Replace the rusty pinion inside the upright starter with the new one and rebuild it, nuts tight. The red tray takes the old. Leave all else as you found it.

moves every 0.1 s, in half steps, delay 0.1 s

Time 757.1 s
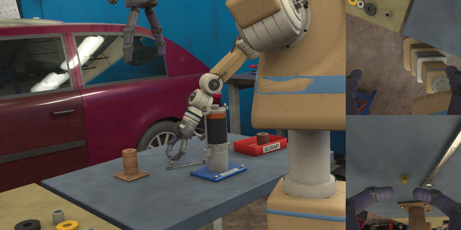C511 R491612616447583481534500406025t500479630i500521631e570515629 L485510482500600500544500590126t500575646i500426647e505437428

R501512496
R501516496
R501516496
R503512497
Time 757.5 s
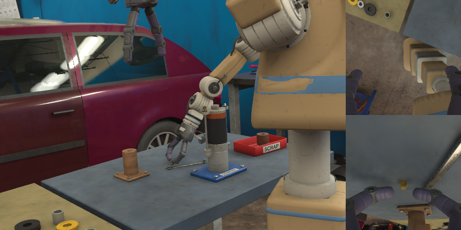C511 R491615615447583480534500406025t500479630i500521631e569518628 L485510482500600500544500590126t500575646i500426647e505437428

R501506498
R501502498
hold
hold
Rt500506500i500495500
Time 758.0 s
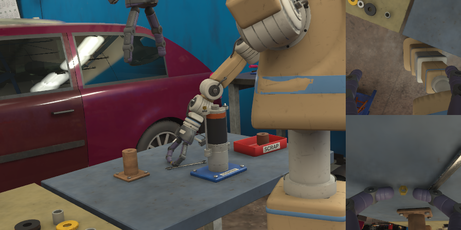C511 R490617615447582481534500406025t500479630i500521630e569519627 L485510481500600500544500590126t500575646i500426647e505437428

hold
Ri500495500
Rt500503500i500495500
Ri500495500
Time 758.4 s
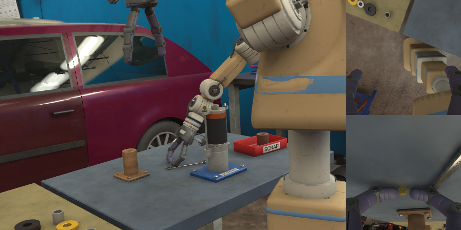C511 R491617615447583481534500406014t500485630i500515630e569519627 L485510481500600500544500590126t500575646i500426647e505437428

Rt500502500i500495500
Rt500503500i500495500
Ri500495500
Rt500499500i500499499
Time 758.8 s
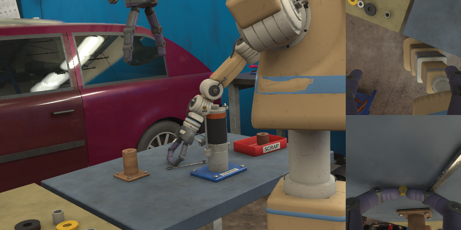C511 R491617615447583480534500406007t500487630i500511631e569519627 L485510481500600500544500590126t500575646i500426647e505437428

Rt500501498i500496497
hold
Rt500503499i500495498
Rt500502500i500498500
hold
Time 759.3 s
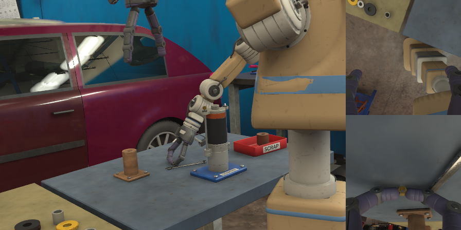C511 R491617615447583481534500406007t500487629i500510630e569519627 L485510482500600500544500590126t500575646i500426647e505437428

hold
hold
Ri500497499
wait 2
R503494499t500503499i500496498
R503488499i500495498
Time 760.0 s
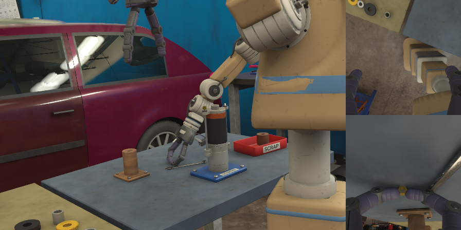C511 R491617615447583481534500406006t500487629i500510630e569519627 L485510482500600500544500590126t500575646i500426647e505437428

R501482498i500496498
R501476498t500501500i500497499e497482503
R501476498
R503478499
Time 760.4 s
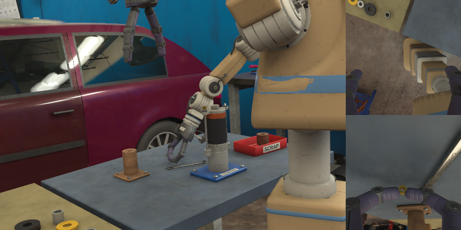C511 R491612615447583481534500406006t500487630i500510630e569515628 L485510482500600500544500590126t500575646i500426647e505437427

R501486498t500502499
R500492500
hold
hold
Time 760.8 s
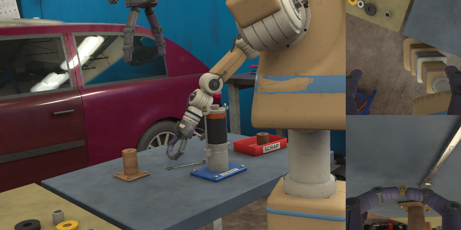C511 R491611615447583481534500406006t500487630i500510630e570514629 L485510482500600500544500590126t500575646i500426647e504437427

R509498499502500494500
R516498502505500487500
R518496504508500484500
R520496505508500484500
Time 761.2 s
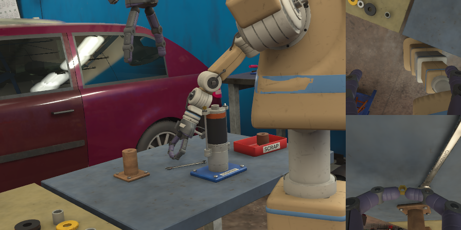C511 R493612616453587483534500406006t500487630i500510630e568512629 L485510482500600500544500590126t500575646i500426647e505437427

R523496506506500483500e489496496
R529498508506500483500
R533498510506500483500
R533498510506500483500
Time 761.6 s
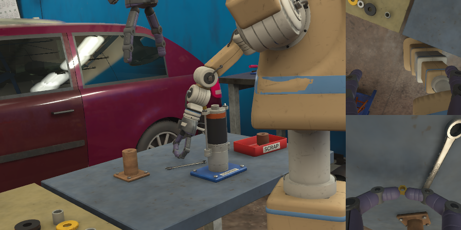C511 R499612618464593487534500406006t500487630i500510630e567510629 L485510482500600500544500590126t500575646i500426647e505437428

R531498509506500483500
R531498509506500483500
R531496509506500483500
R531498509507500481500
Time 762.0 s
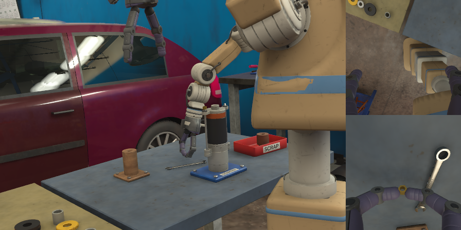C511 R507612621477597492534500406006t500487630i500510630e565508628 L485510482500600500544500590126t500575646i500426647e505437428

R531498507507500481500
R531498509506500483500e488502492
R533498510506500483500e490506492
R533498510506500483500
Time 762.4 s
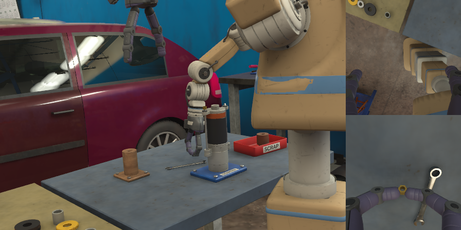C511 R514612623490599496534500406006t500487630i500510630e564507627 L485510482500600500544500590126t500575646i500426647e505437428

R531498509506498483500
R531498509508498484500
R531498509508500484500
R531498507506500483500
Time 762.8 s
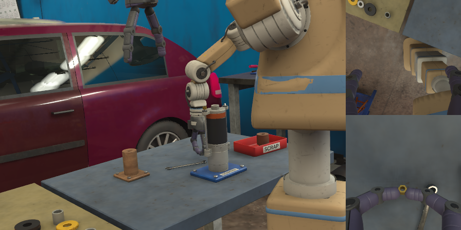C511 R519613626501600501535500406006t500487630i500510630e561507625 L485510482500600500544500590126t500575646i500426647e505437428

R531500507506500483500
R533500510506500483500e486514486
R533500510506500483500
R531498509506500483500
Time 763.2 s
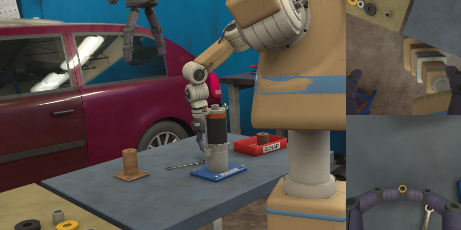C511 R526613628513599505534500406006t500487630i500510630e559508623 L485510481500600500544500590126t500575646i500426647e505437428

R533498510506500483500
R533500510506500483500
R531500507508500484500
R533498508508500484500
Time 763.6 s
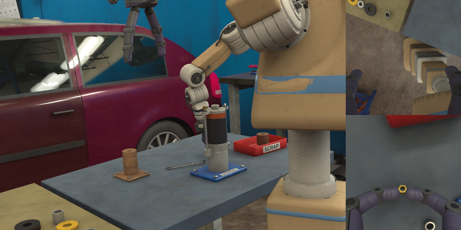C511 R533614630525596509534500406006t500487630i500510630e556510620 L485510481500600500544500590126t500575646i500426647e505437428

R531498509506500483500
R531500509506500483500
R527500508507500481500
R524500504506500483500
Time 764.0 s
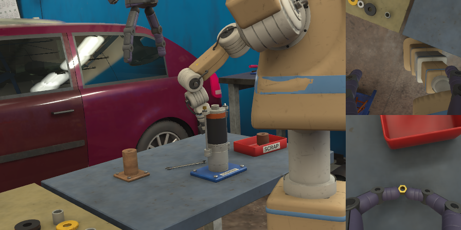C511 R540614633539591514534499406006t500487630i500510630e552513615 L485510482500600500544500590126t500575646i500426647e505437428

R520498505508500484500
R518498504508500484500
hold
R505496498
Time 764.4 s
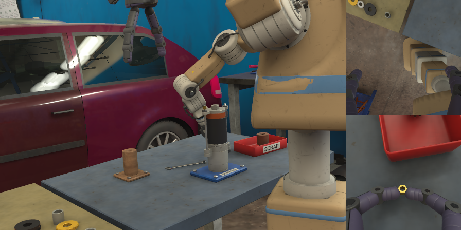C511 R542614634546587517534500406006t500487630i500510630e548517609 L485510481500600500544500590126t500575646i500426647e505437428

hold
hold
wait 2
R504496499
hold
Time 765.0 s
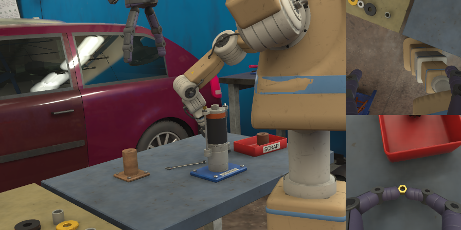C511 R542614634546587517534500406006t500487630i500510630e548517609 L485510481500600500544500590126t500575646i500426647e505437427

hold
R505498498
hold
hold
R503500499
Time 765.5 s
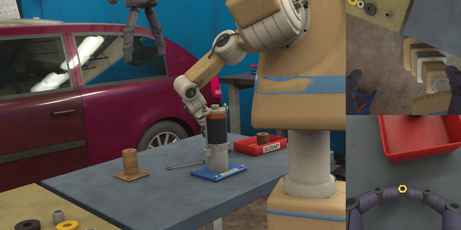C511 R543614634546587517534500406006t500487630i500510630e548517609 L485510481500600500544500590126t500575646i500426647e505437427

R503504499
R503504499
R503506497
R503506497
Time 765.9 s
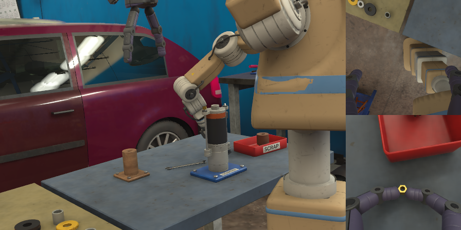C511 R543615634546587517534500406006t500487630i500510630e548519608 L485510481500600500544500590126t500575646i500426647e505437427

R503504497
R503502499
R503498499
hold
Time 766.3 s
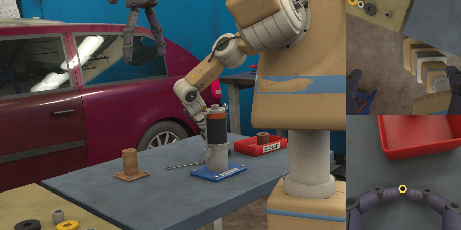C511 R543617634546587517534500406006t500487629i500510630e548520607 L485510481500600500544500590126t500575646i500426647e505437428

hold
Rt500502499i500498500
Rt500501500i500499500
Rt500499500i500501500
Rt500496500i500503500
